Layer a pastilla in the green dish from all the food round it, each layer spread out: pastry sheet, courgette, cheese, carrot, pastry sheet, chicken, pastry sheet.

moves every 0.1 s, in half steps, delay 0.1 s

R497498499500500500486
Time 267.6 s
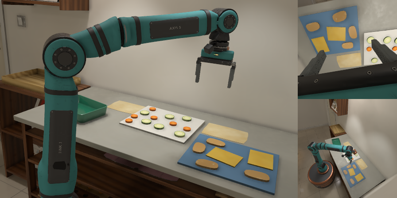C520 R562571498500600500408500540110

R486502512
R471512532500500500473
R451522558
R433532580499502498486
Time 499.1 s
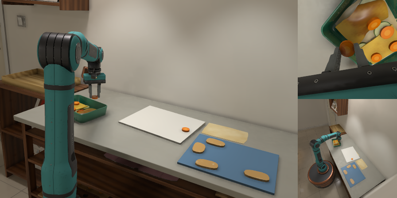C520 R428629603501600500407501463032

R406498526
R441498516
hold
hold
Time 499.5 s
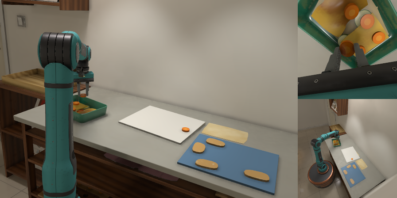C520 R414629607501600499407501463032

R499498498
hold
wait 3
R504496496
hold
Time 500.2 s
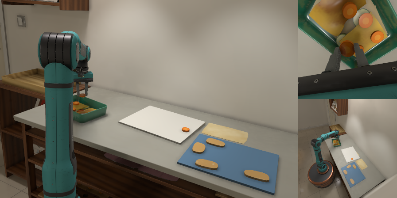C520 R413630607500600500407500463032

hold
hold
hold
R501518497
R501540497503500501500
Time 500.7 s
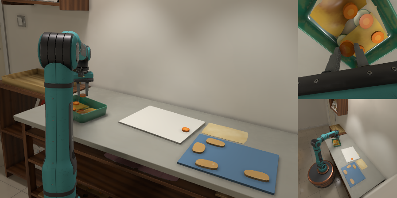C520 R414630607500600500407500463032

R501560497
R501566497
R501556497
R501546497
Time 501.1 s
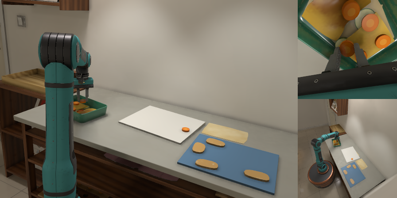C520 R414639607500600501407500463032

R502530499
R501520497500500500511
hold
hold
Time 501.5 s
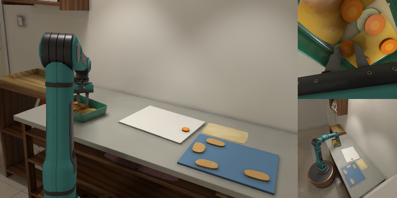C520 R414645607500600501407500463041

hold
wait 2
R509472496
R521446492
R553432481
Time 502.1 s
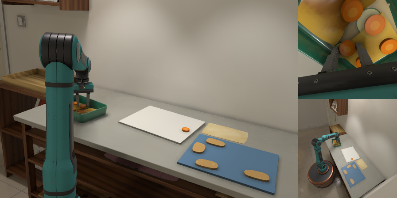C520 R414644607500600501407500463043

R585440469500500500503
R612460460
R625478456
R629490454
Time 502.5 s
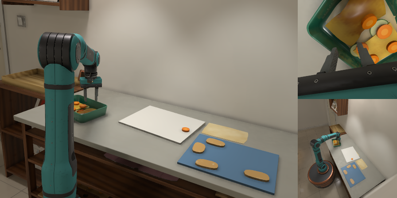C520 R428635602500600501407500463046

R631496453
R632498455
R633498454499500498504
R633498452
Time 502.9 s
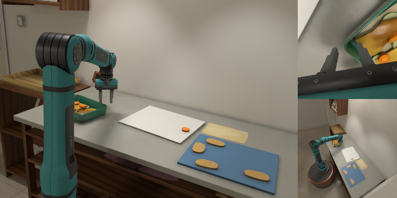C520 R450634595499600501407500463047

R633498452
R633498452
R632498455
R632500455
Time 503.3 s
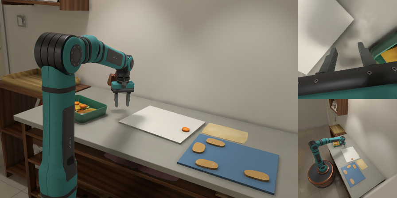C520 R472634587499600501407500463050

R631500453
R633498452
R633498452
R632498455
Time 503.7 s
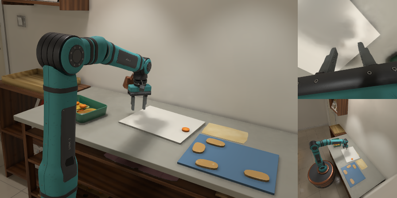C520 R495634579499600501407500463050

R632500455
R632500455
R631498453
R631498453
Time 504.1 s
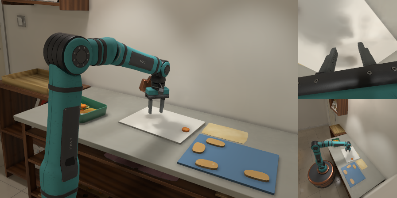C520 R517634571499600501407500463050

R631498453
R632498455
R630498456
R615498461
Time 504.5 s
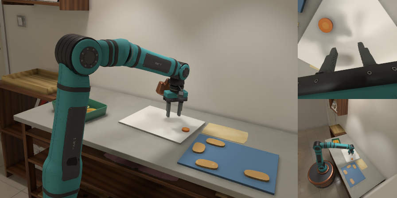C520 R542634563499600501407500463050

R593498467
R558498478
hold
hold
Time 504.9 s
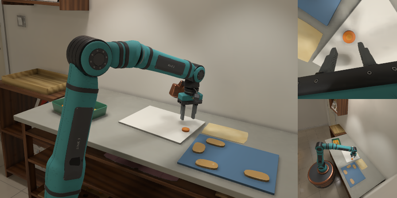C520 R554634558499600501407500463050

hold
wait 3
R496496502
hold
hold
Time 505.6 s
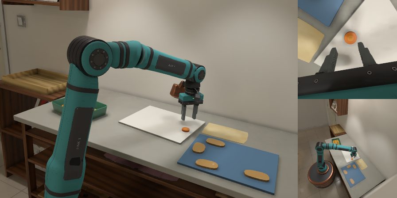C520 R554634558500600500407500463050

R497498499
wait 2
R491530491
R485560483497500499500
R485574483
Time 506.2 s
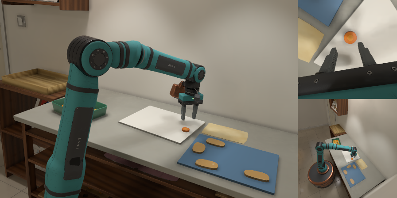C520 R554635558500600500407500463050

R488566490
R494544496
R497526499
hold
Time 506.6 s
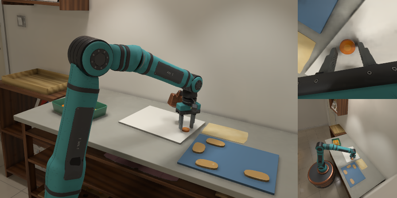C520 R552647556500600499407500463050

hold
R497498499
R497498499500500500481
hold
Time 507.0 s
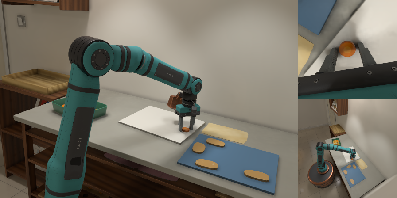C520 R552648556500600499407500463050

hold
hold
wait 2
R496470500
R491442500
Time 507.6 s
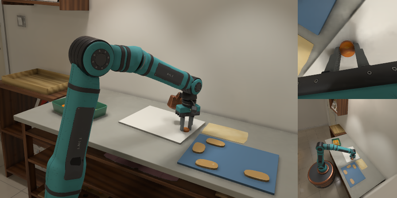C520 R552648556500600499407500463032

R472412507502500499500
R446402513
R417416526
R393442533
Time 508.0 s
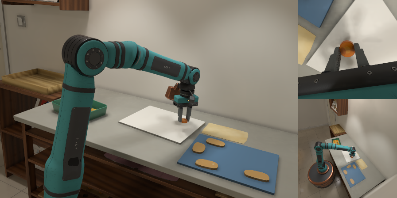C520 R545633559500600500407500463032

R380470537
R372486539
R369494538
R369498538
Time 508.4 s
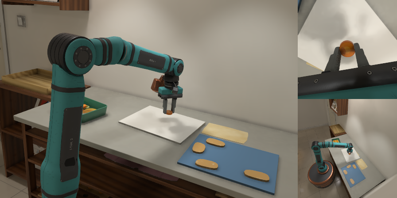C520 R524629565501600499407501463032

R369500538
R370498540
R368498541
R368498541
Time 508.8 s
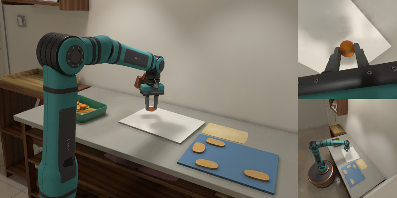C520 R505629572501600499407501463032

R367498539
R369500538
R369498538
R370498540
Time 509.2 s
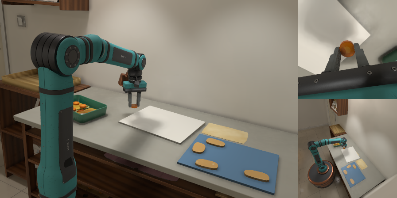C520 R483629579501600499407501463032

R370498540
R370498540
R370498540
R370498540
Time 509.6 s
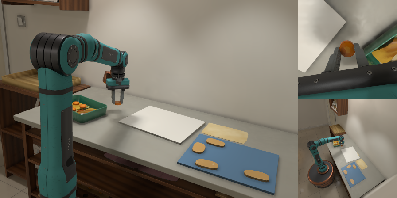C520 R461629586501600499407501463032

R370498540504500503500
R372498539
R385498534
R407500528
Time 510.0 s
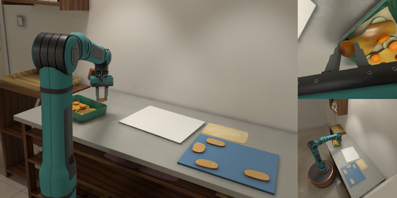C520 R440629593501600501407501463032

R442500518
R470498508
hold
hold
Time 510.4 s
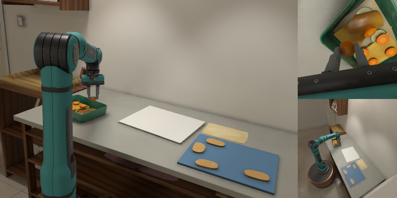C520 R430629596500600501407501463032

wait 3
R503498496
hold
R503498496
hold
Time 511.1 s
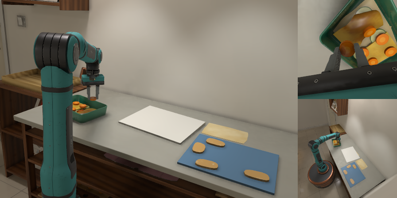C520 R430629596500600501407500463032

hold
R501518497
R501540497498500501500
R501560497
R501564497
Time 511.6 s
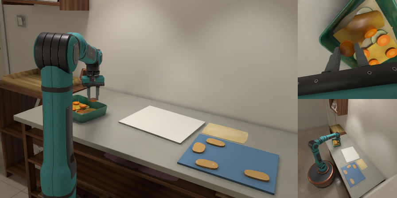C520 R430633596500600500407500463032

R501556497
R500544496
R501528497
R501518497500500500510
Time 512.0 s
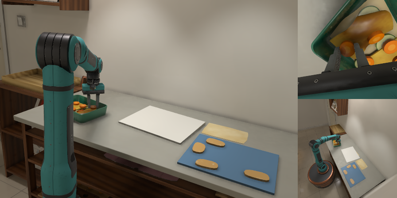C520 R430642596500600500407500463032

hold
hold
hold
R501498497
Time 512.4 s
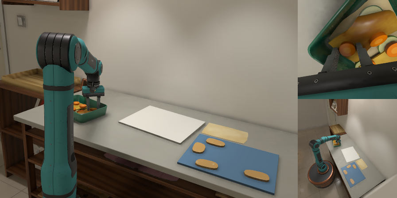C520 R430645596500600500407500463042

hold
hold
R505470497
R514440497500502500497
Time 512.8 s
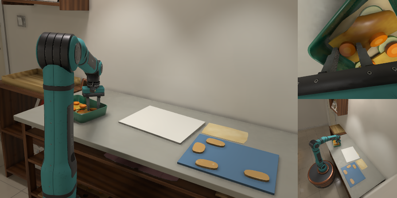C520 R430645596500600500407500463042

R545418491500508500500
R578418486499514498497
R609440482499520498500
R628466479499522498500
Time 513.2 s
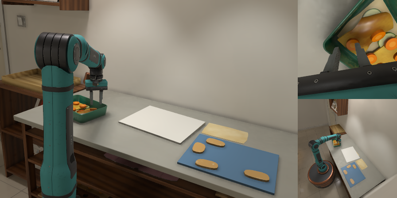C520 R436634595500600500406500467036

R638488476499522498500
R641498475501522497495
R644500476501522497500
R644502476501522497497
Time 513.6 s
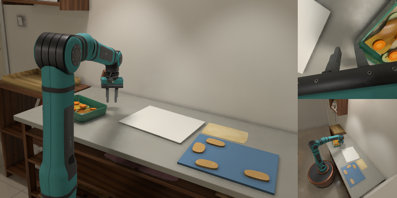C520 R458630591500600499402500479031

R644502476499520498500
R642502476499520498497
R642502476499522498500
R644502476499522498500
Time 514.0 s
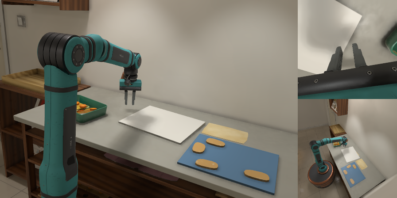C520 R486631587500600500400500493025

R644504476501522497500
R644504476500522496500
R642502476500522496500
R642502476498522496500
